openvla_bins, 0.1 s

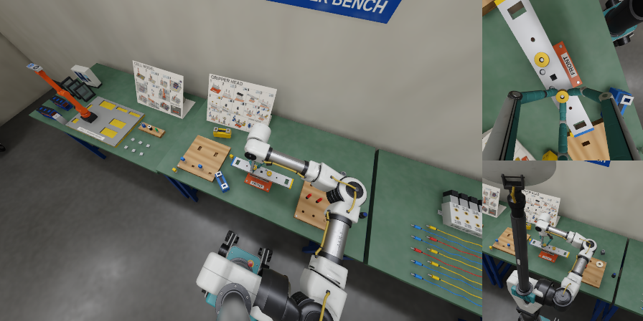R 70 37 952, 0 46 89, -99 14 -7, 22, tips 0 -18 199, 14 9 199, -14 9 199. Base. Camera 973, 0 -47 -88

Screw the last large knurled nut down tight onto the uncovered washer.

128 128 128 128 149 167 10 128 128 128 128 128 128 128 128 128 128 128 128
